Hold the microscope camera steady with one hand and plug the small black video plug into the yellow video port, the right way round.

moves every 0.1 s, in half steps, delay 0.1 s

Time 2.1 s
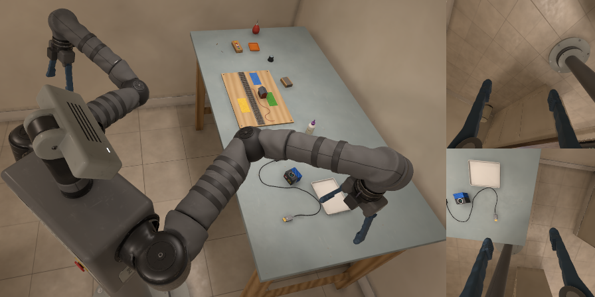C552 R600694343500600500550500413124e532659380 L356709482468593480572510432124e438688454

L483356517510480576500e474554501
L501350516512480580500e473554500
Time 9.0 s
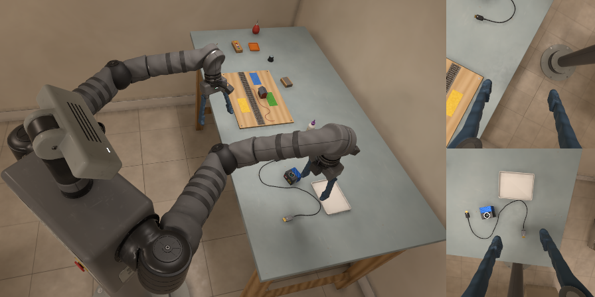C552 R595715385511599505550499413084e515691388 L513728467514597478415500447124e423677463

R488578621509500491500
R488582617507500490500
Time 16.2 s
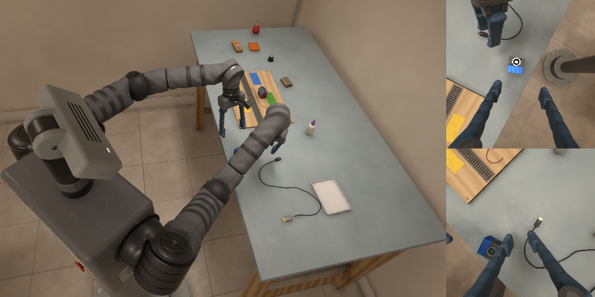C552 R570745444511597523591500458032e512722375 L532736456514597478415500447084e440679453

R560544496500592497500e504492505 L547538472
R547546496500588497500 L539538476
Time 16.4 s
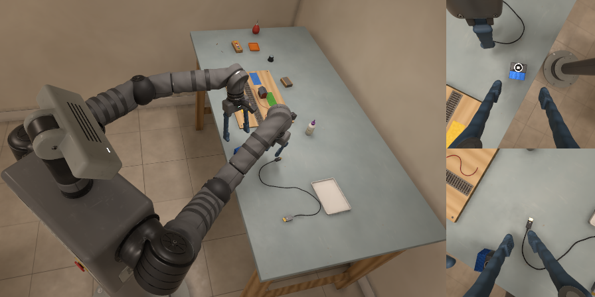C552 R575748443516597519578500437032e513721376 L536739454514597478415500447084e445680450

R531540498500574497500 L526534484
R518530498500556497500 L517528490
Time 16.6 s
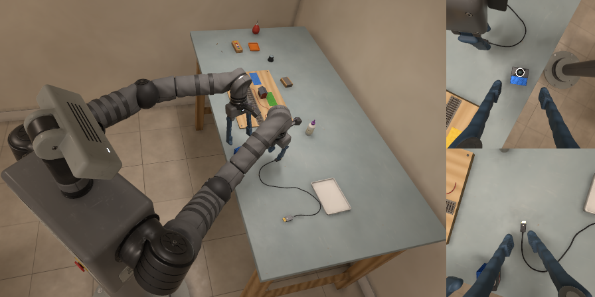C552 R579752443520597515561499421032e513720376 L539741452514597478415500447084e448682447

R508518499501534498500
R503510500 L504508498
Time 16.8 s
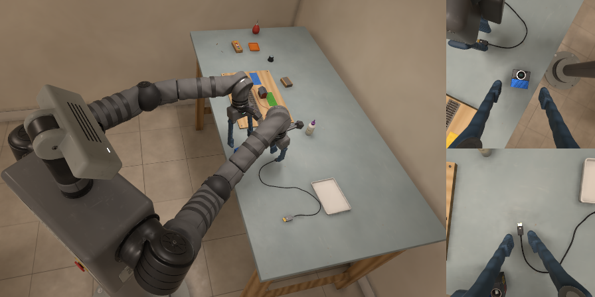C552 R580754443523597511548499412032e513719377 L540744451514597478415500447084e450683445

hold
hold
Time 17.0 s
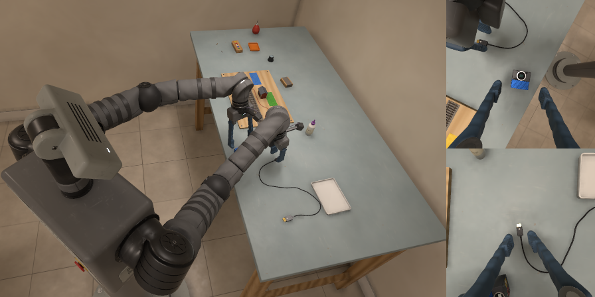C552 R580755443523597511544499410032e512719377 L540744451514597478415500447084e450683445

hold
hold
R503514502500500500496 L501512498500500500492
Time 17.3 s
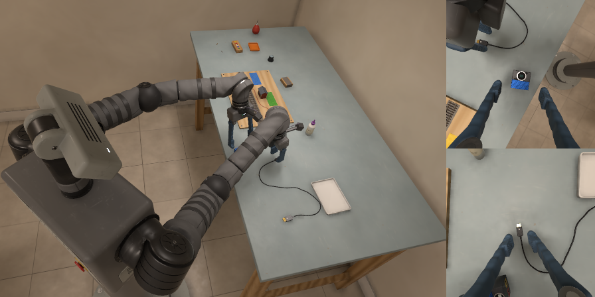C552 R580755443524597511544499410032e512719377 L540744451514597478415500447084e450683445

R505528503 L501524496
R508540506 L503540492
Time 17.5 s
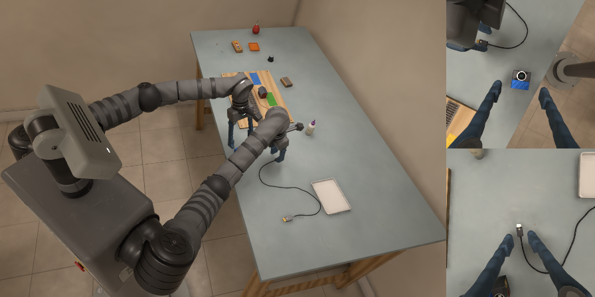C552 R581755443524597511544499410032e512719377 L540745451514597478415500447084e450683445

R508544506502500501500 L505550489
R508538506 L506558487
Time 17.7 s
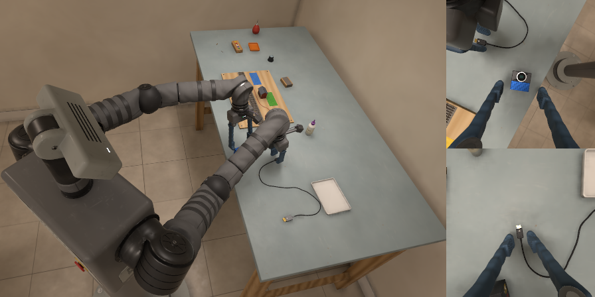C552 R581759443523597510544499410028e512719377 L541748450514597478415500447076e450685444

R507530505 L508558489500498500500
R503518502 L506554487
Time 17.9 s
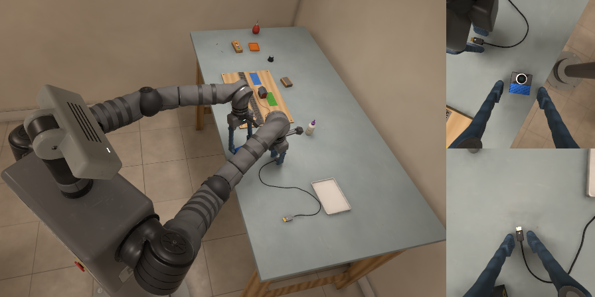C552 R582762444523597511544500410028e513720377 L541752450514597478415500447076e451687443

L507546490
L505534493
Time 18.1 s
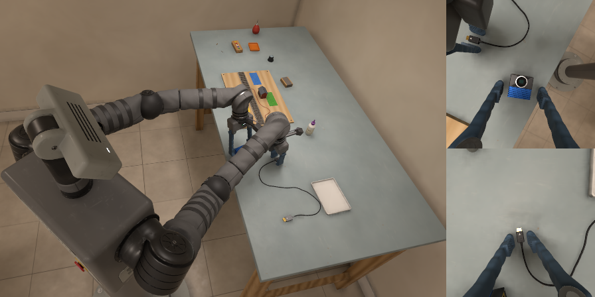C552 R582763444523597511544500410028e513720377 L542757448514597478415500447076e452689442

L503526495
hold
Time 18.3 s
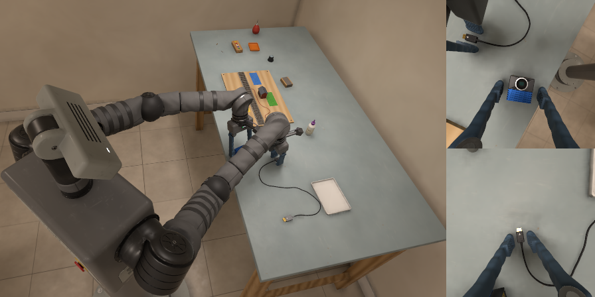C552 R582763444523597511544500410028e513720377 L542760448514597478415500447076e452691441

R500506500500500500490 L501508498500500500460
R500506500500500500490 L502502501500500500460
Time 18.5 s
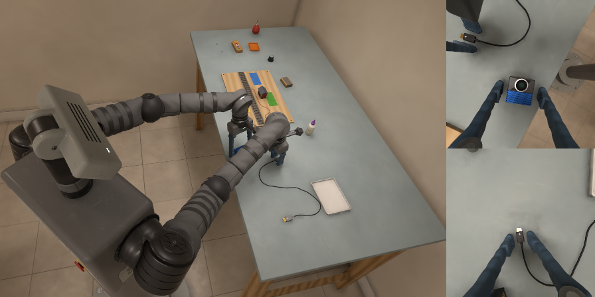C552 R582763444523597511544500410028e513720377 L542761448514597478415500447076e452692440

R500506500500500500490 L502502501500500500460
hold
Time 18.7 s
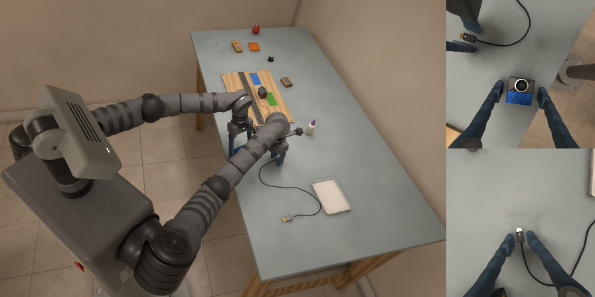C552 R582763444523597511544500410023e513720377 L542761448514597478415500447076e453692440

R500504500500500500482 L500500500
hold
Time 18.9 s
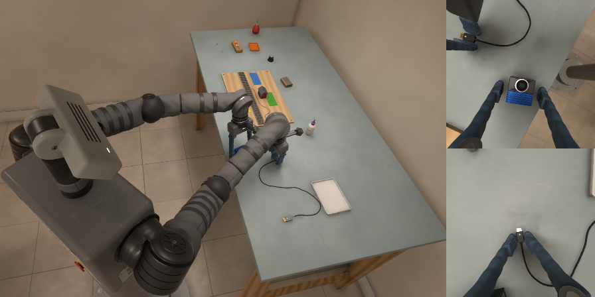C552 R582763444523597511544500410014e512720377 L542761448514597478415500447075e453692440

L500500500500500500460
L500500500500500500460
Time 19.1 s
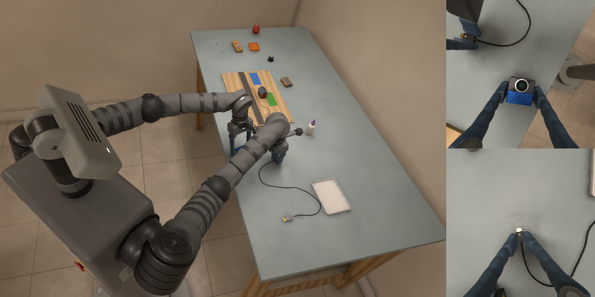C552 R582763444523597511544500410014e512720377 L542761448514597478415500447049e453692440

L500500500500500500490
R500496500 L500500500500500500490
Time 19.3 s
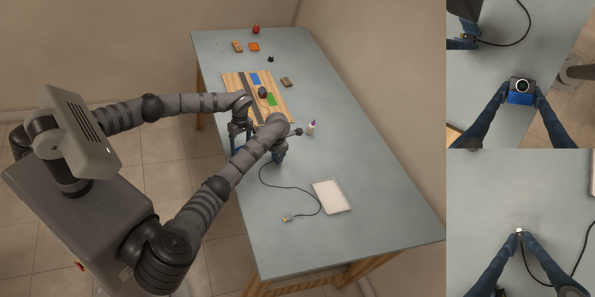C552 R582763444523597511544500410014e512720377 L542761448514597478415500447048e453692440

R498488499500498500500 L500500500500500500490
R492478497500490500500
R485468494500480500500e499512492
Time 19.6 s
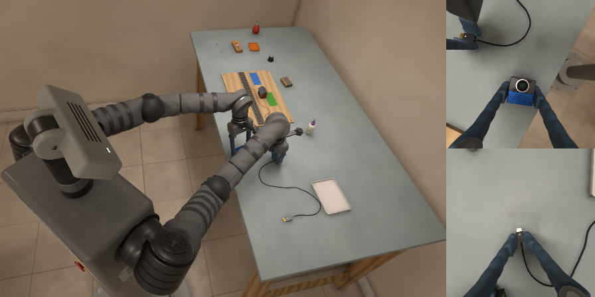C552 R582763444523597511544500410014e512720377 L542761448514597478416500447048e453692440

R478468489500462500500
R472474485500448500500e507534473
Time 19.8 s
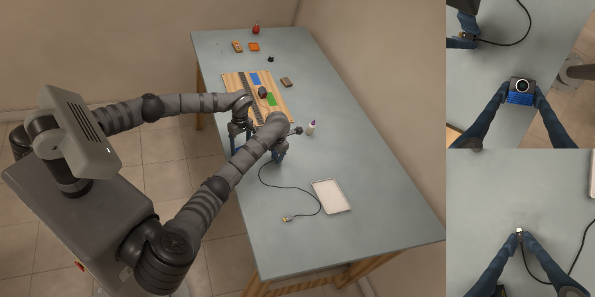C552 R581760444523597512548500412014e512720377 L542761448514597478415500447048e453692440

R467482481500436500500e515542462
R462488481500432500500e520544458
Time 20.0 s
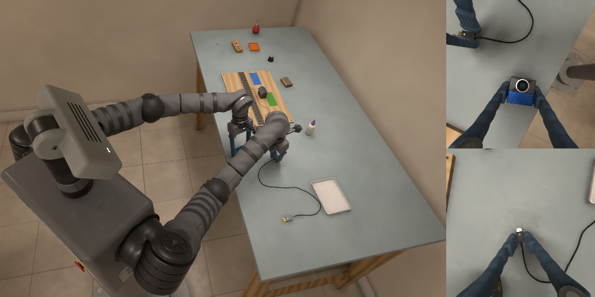C552 R579758443521597515558500418015e512723375 L542761448514597478415500447048e453692440

R459494478499430502500e520540458
R459498478499430502500e519536459
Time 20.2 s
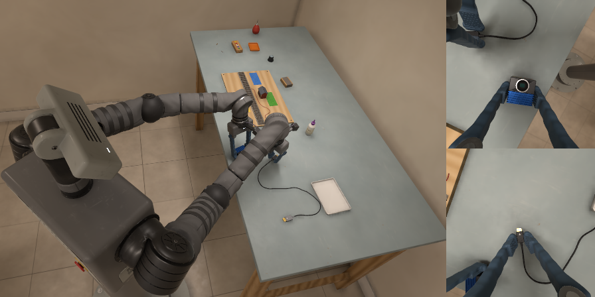C552 R577757441519596519571500430015e513727372 L542761448514597478415500447048e453692440

R460502477499428502500e522532459
R460504477499428502500e526530457
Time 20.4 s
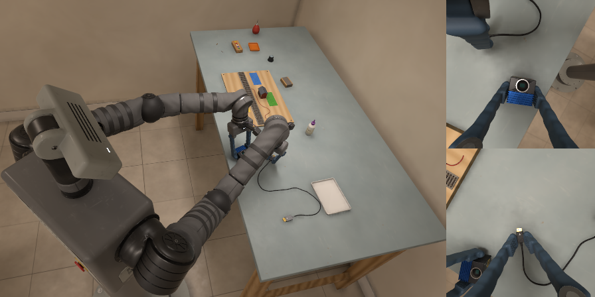C552 R572757439514596522586499449014e515731367 L542761448514597478415500447048e453692440

R459506476499428502500
R460508477499430502500
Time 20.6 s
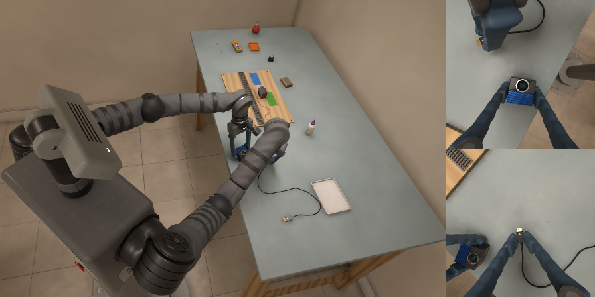C552 R570757438511597524592499462014e516732365 L542761448514597478415500447048e453692440

R460510477499430502500
R460512477500430503500
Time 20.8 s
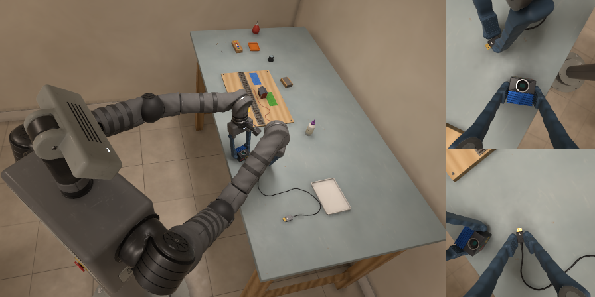C552 R567757436506597525598499480014e518734362 L542761448514597478415500447048e453692440

R459512478500430503500
R458512483499428502500
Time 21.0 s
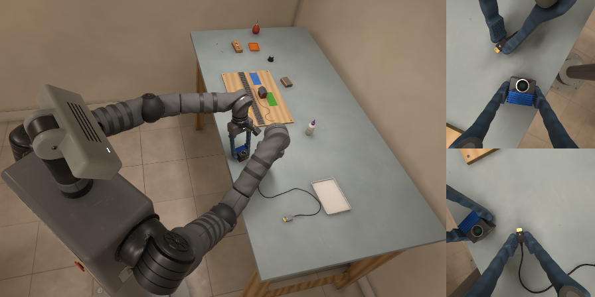C552 R564758434501597526600499498014e520736359 L542761448514597478415500447048e453692440

R460512491500428500500
R466510500500432500500
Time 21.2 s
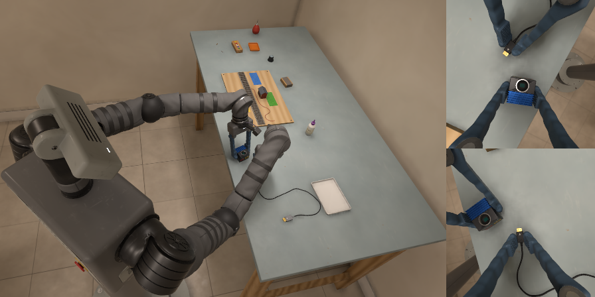C552 R561759433496597525599500517014e523737356 L542761448514597478415500447048e453692440

R475506504502442501500
R483502507500456503500
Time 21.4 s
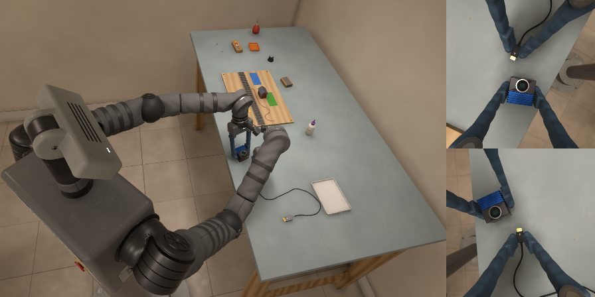C552 R558760432492597524593499536014e525737354 L542761448514597478415500447048e453692440

R491502506
R495502504500488500500
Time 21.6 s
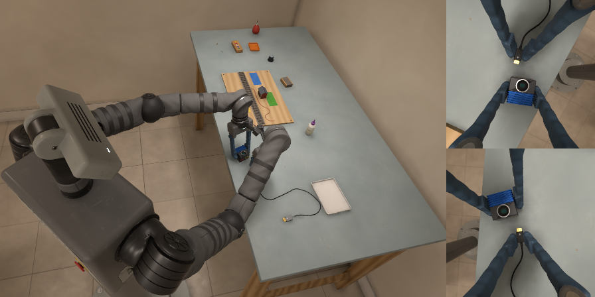C552 R556760433488597523587500548014e526736354 L542761448514597478415500447048e453692440

hold
hold
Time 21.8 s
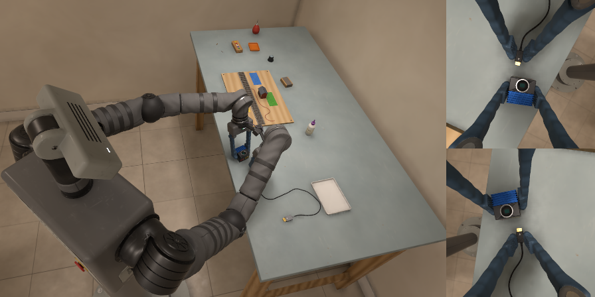C552 R556760433486597522585500553014e527735355 L542761448514597478415500447048e453692440

hold
R494500505502498501500 L500502500
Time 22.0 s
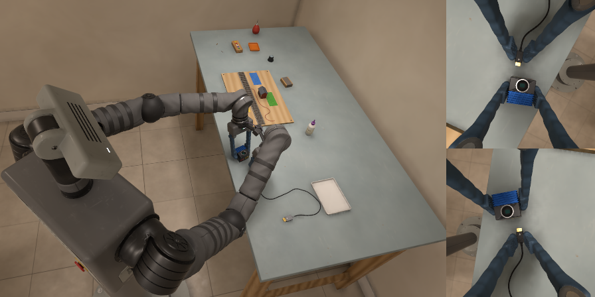C552 R555760433487597522585500553014e527735355 L542761448514597478415500447048e453692440

R490500510502496501500 L500504500
R486500517503496502500
